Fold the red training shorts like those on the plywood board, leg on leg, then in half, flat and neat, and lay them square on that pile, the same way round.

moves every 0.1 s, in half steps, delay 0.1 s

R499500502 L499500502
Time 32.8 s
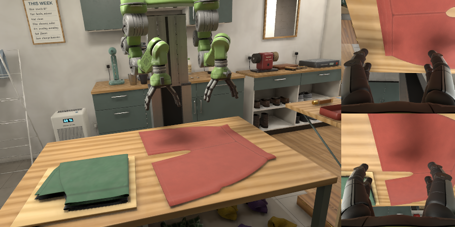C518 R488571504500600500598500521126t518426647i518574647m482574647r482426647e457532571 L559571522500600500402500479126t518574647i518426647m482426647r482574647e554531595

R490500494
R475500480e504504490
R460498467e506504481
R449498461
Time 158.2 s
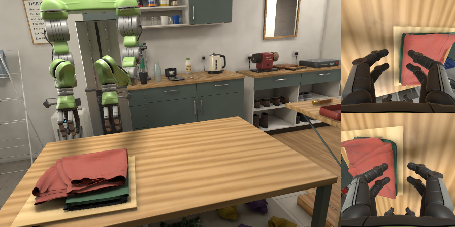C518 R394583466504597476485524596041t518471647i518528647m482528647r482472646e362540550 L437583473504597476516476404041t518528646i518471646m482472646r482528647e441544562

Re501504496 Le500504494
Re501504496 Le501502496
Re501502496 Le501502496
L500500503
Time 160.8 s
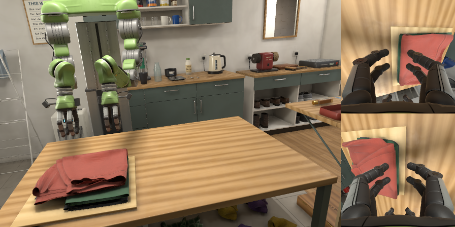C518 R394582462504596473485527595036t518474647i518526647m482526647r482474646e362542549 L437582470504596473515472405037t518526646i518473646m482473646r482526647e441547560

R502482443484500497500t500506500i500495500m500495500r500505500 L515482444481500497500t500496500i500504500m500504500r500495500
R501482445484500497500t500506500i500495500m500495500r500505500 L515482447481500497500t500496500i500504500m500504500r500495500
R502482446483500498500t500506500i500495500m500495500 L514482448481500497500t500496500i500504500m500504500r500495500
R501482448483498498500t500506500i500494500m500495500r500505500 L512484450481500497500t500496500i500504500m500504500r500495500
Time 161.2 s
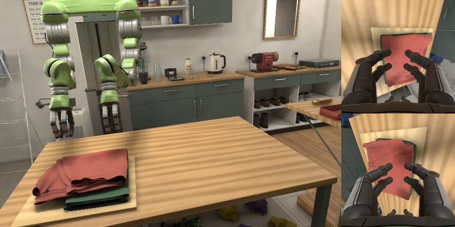C518 R394579449506593463485538591022t518482647i518520647m482521647r482480646e364541543 L440579457507592461515460409027t518521646i518478646m482478646r482521647e441545555

R502484449483498495500t500506500i500495500m500495500r500505500 L514484448480500498500t500496500i500504500m500504500r500495500
R502486449483500495500t500506500i500494500m500495500r500505500 L512486450480498498500t500496500i500504500m500504500r500495500
R502488449483500498500t500506500i500494500m500494500r500505500 L512488450481498497500t500496500i500504500m500504500r500495500
R504490450484500500500t500506500i500494500m500494500r500505500 L511488451483500498500t500496500i500504500m500504500r500495500
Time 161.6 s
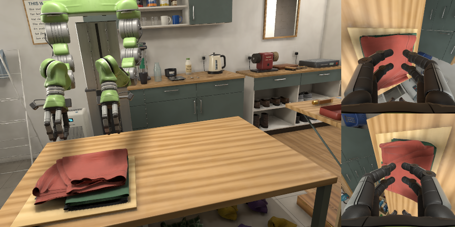C518 R395576437508587452486549586009t518489647i518514647m482515647r482485646e364540538 L443576445509586449515448416018t518516646i518482646m482482646r482515647e442543551

R503490452486502498500t500506500i500494500m500494500r500505500 L513488452483500498500t500496500i500504500m500504500r500495500
R504490453486502498500i500494500m500494500r500505500 L514490454484500497500t500496500i500504500m500504500r500495500
R503490454486502498500i500494500m500494500r500505500 L511490454484500497500t500496500i500504500m500504500r500495500
R504490456486502498500r500505500 L511492454484500497500t500496500i500504500m500504500r500495500
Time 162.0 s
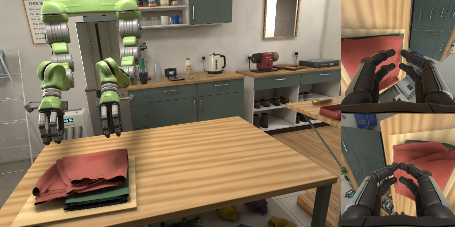C518 R396574424509581442487558580000t518495647i518508648m482507647r482491647e366538532 L446573432511578439513438423008t518511646i518487646m482487646r482509647e442540546

R504490456486502498500t500502499i500497499m500498499r500501500 L510492455484500497500t500496500i500504500m500504500r500495500
R504490456486502498500t500504498i500494497m500495498r500504498 L511492457483500498500t500496500i500504500m500504500
R504492459487502497500 L511492457484500500500t500496500i500504500m500504500
R504494459486502498500t500505498i500493497m500495498r500505498 L511494457484500497500i500505500m500505500
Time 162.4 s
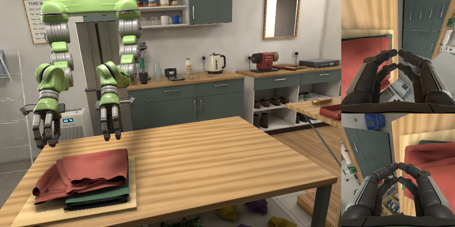C518 R397572415509576436489565575000t518495647i518507647m482506647r482493647e367536529 L449572422512572431512430429000t518506646i518491646m482491647r482505647e443538543

R503496463486502498500t500505498i500493497m500495498 L510494461484500497500t500499500i500502500m500503500
R503496479491502498500 L506498478t500494497i500509496m500509496r500490495
Lt500496498i500506497m500506497r500493497
Rt500504498
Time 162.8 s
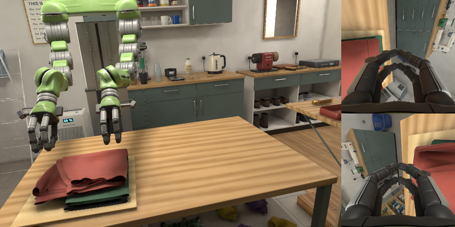C518 R398571407509571430491570570000t518495647i518507647m482505647r482493646e367534525 L450571415513566426511425435000t518505646i518493647m482493647r482505647e443535539

Ri500494497 Lm500505498
hold
L500498503i500505498m500505498r500494497
R499504502t500503498 L500502503
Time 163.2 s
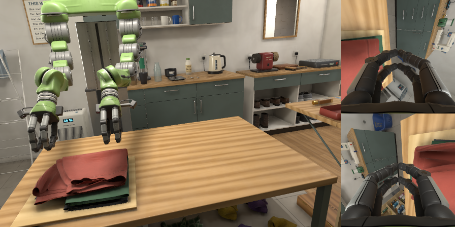C518 R397571408509571430491571570000t518495647i518507647m482505647r482493646e367534525 L450571415513566426511425435000t518505646i518493646m482493647r482505647e443535540

R499516502e501512496 L500514503t500497499i500504498m500504498e501512496
R500530503e501530496 L500532503r500495498e501530496
R500544503r500504498e501540496 L500546503e501542496
R500550503i500495498e500544497 L500550503e501542496
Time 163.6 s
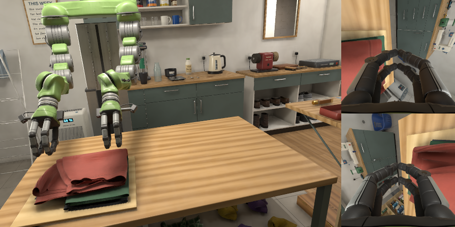C518 R397576408509571430491571570000t518494647i518507647m482505647r482493646e367538525 L450577415513566426511425435000t518505646i518493646m482492647r482505647e443538539

R500550503t500503498e500544497 L500548503e501540496
R500544503e501540496 L500544503e501540496
R500540503e501540496 L500540503t500498498e501540496
R499534504e501540496 L500534503m500504498e501540496
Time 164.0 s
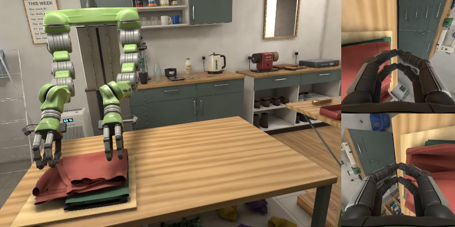C518 R397588408509571430491570570000t518494646i518507647m482505647r482493646e367547525 L450588415513566426511425435000t518505646i518493646m482492646r482505647e443548539

R500520503e501530496 L500520503e501530496
hold
Rm500496498
Lr500496497
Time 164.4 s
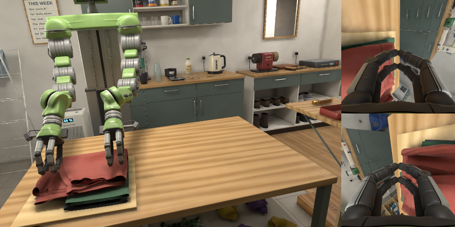C518 R398591408509571430491571570000t518494646i518507647m482505647r482493646e367554525 L450591415513566426511425435000t518506646i518493646m482492646r482505647e443555539

Ri500496498 Lm500504498
Rt500503499
R500502500m500496498 L500502500r500496498
R500508497 L501508498
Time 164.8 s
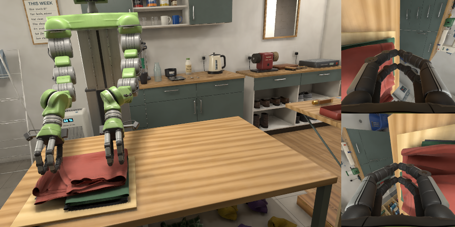C518 R398591408509571430491571570000t518494646i518507647m482505647r482493646e367554525 L450591415513566426511425435000t518506646i518493646m482492646r482505646e443555539

R501516496t500502498r500503498 L501514496
R502520491 L502518491
R504524490 L504522490
R504526490 L504526490
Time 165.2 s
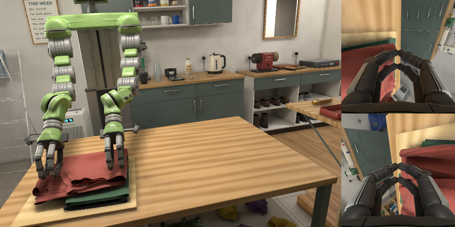C518 R398595406509571430491571570000t518494646i518507646m482505646r482492646e368553524 L451595413513566426511425435000t518506646i518493646m482492646r482505646e444554538

R504528490t500503499 L504524490
R504526490 L502522489t500497499r500494498
R502522491 L502520491t500490495i500514493m500514493r500484492
R502518494 L501516496497502500500t500482490i500525485m500525485r500472484
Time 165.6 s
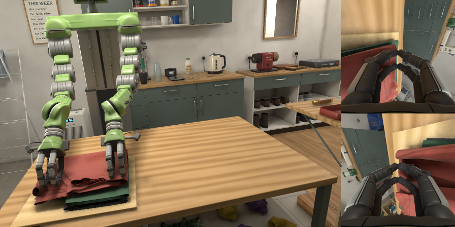C518 R399602403509571430491570570000t518494646i518506646m482505646r482492646e369551521 L451601410513566426511425435000t518506646i518493646m482492646r482505646e444550534

R498512496t500512495i500486493m500486493r500514494 L501512498t500478487i500531480m500531480r500467478
R493506499500502500500t500520490i500474485m500475485r500525486 L502506501500500500500r500468479
R486502501500504500500t500524486i500468479m500469479r500531480 Lm500531481
R482500500t500523487
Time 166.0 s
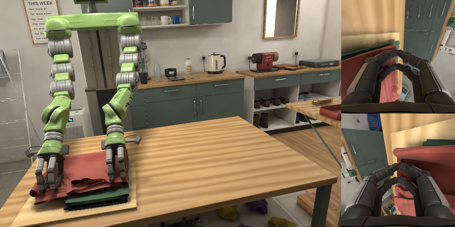C518 R398604402508571430492570571000t518496645i518506646m482504646r482494645e369550519 L452603409512565425511424436000t518504645i518494645m482493645r482503645e444547532

R480498498500504500500t500523487r500530481 Lt500479488i500531481m500532481r500468479
R480500498500504500500i500467479m500470480
R479500500499504502500
R476500500499506502500 Li500531480
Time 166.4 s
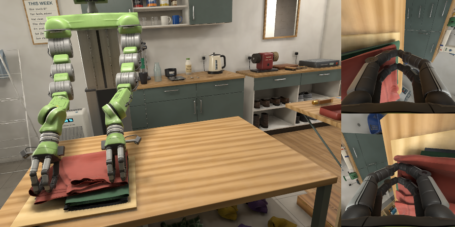C518 R393605401506571430494571570000t518497646i518507646m482504645r482494645e367550519 L452603409512566425511424435000t518504645i518494646m482494646r482503646e444547532

R473500497500506500500t500523486i500466478r500530481
R471500496500506500500
R472500499500506500500
R472500499500506500500 Lm500531480
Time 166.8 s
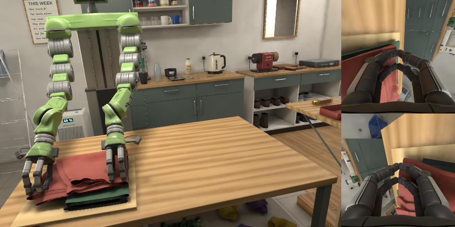C518 R388605400503571429497571571000t518497646i518507646m482504645r482494645e366551518 L452603409512566425511424435000t518504645i518494646m482494646r482503646e444547532

R472498499500506500500
R473498497500506500500
R473500497500506500500
R473500497500506500500
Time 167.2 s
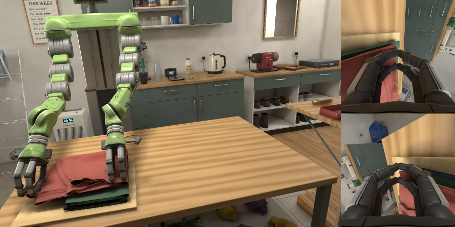C518 R382605399500571429500571571000t518497646i518507646m482504645r482494645e364551518 L452603409512566425511424435000t518504645i518494646m482494646r482503646e444547532

R474498499500506500500
R477498499
R477498499499504502500
R480500498499504502500
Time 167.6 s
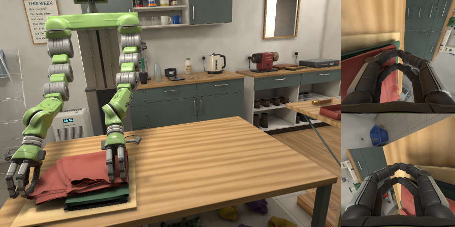C518 R376605398497571429503571571000t518497646i518507646m482504645r482494645e362551518 L452603409512566425511424435000t518504645i518494646m482494646r482503646e444547532

R483500501500504500500
R486498501500504500500
R489498501
hold
